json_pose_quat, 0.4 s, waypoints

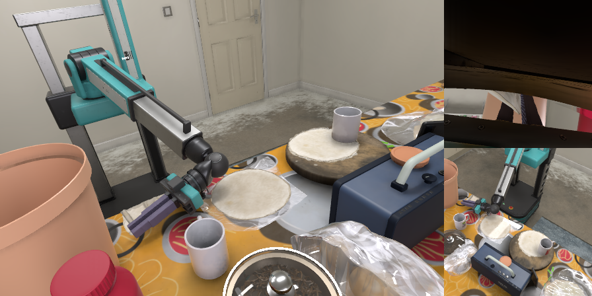R 801 -45 786, 20 -96 -19, 98 20 0, 13. Camera 1330 -21 1246, -79 35 -50, 47 87 -12
{"arm": {"position": [0.801, -0.045, 0.786], "rotation": [0.493, 0.486, 0.598, -0.403], "gripper": 0.013}}

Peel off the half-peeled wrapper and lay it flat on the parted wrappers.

{"arm": {"position": [0.830, -0.044, 0.787], "rotation": [0.518, 0.436, 0.649, -0.347]}}
